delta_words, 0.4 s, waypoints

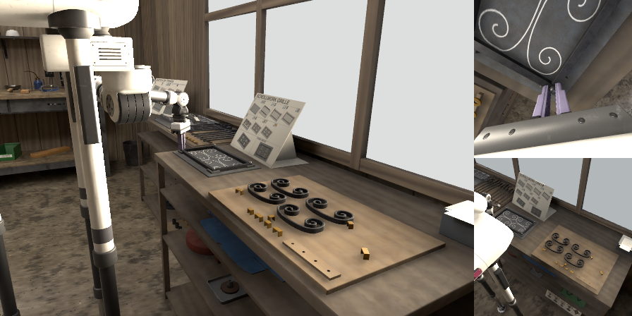R -254 402 1547, 1 100 0, -26 1 -96, 12. Base. Camera 434, 0 28 96, 100 -1 0

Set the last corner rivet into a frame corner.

R up 2 tipleft 1 open 12 B500500500
